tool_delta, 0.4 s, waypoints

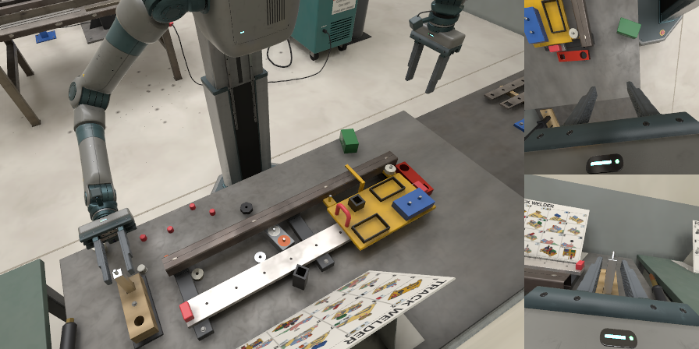R -375 715 326, 47 0 -89, -89 -1 -47, 42. L 442 577 843, 0 100 0, -48 0 88, 69. Base. Camera 835, -4 76 65, 100 5 0

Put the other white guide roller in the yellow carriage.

R500500503500501500500 L500500500 B500500500
